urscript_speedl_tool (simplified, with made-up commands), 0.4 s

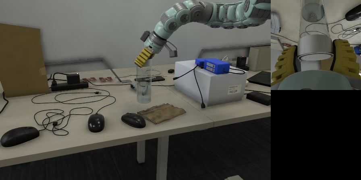R 32 226 946, -50 84 22, -39 2 -92, 60. Camera 437, 0 35 94, 100 0 0

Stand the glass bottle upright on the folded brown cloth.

speedl(in_tool([0.154, -0.010, -0.076, 0.01, -0.04, -0.03]), a=5)
rq_move(113)
